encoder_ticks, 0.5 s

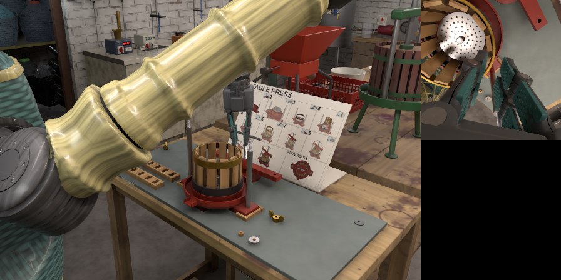R joints 133 35 40 110 -64 -64 30, 708 -196 222, 2 -6 -100, 39 -92 6, 21. Torso joints 632. Base. Camera -211 -692 652, 77 50 -39, 55 -84 0
3566,2447,2509,3294,1316,1321,2391,21,632,0,0,2048

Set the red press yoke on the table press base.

3530,2425,2581,3182,1353,1255,2114,33,632,0,0,2048
